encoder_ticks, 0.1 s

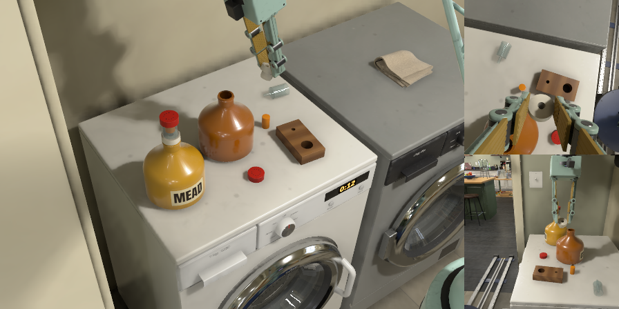R joints -6 28 108 -21 49 -73, 725 -15 260, -1 -28 -96, -100 -6 3, 40. Torso joints 154. Camera -151 669 1020, 60 -40 -69, -55 -83 0
1975,2362,3273,1807,2609,1222,40,154

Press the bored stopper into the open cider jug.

1895,2390,3252,1679,2659,1364,30,154
